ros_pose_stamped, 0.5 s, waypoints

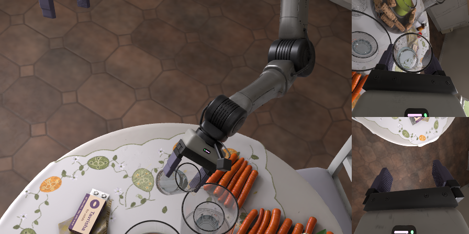R 586 -89 417, 39 35 -85, 92 -17 35, 94. L 740 353 264, 82 -11 -56, 25 -81 53, 66. Camera 1174 610 1344, -44 -28 -85, -56 83 2
right_pose: {position: {x: 0.5861, y: -0.0891, z: 0.4166}, orientation: {x: -0.713, y: -0.645, z: -0.275, w: 0.000}}
right_gripper: {position: 0.0940}
left_pose: {position: {x: 0.7399, y: 0.3532, z: 0.2640}, orientation: {x: 0.849, y: 0.244, z: 0.429, w: 0.189}}
left_gripper: {position: 0.0658}

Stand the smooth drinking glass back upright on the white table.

right_pose: {position: {x: 0.5862, y: -0.0893, z: 0.4168}, orientation: {x: -0.713, y: -0.645, z: -0.275, w: 0.000}}
left_pose: {position: {x: 0.7518, y: 0.1789, z: 0.2175}, orientation: {x: 0.882, y: -0.036, z: 0.460, w: 0.098}}
left_gripper: {position: 0.0559}
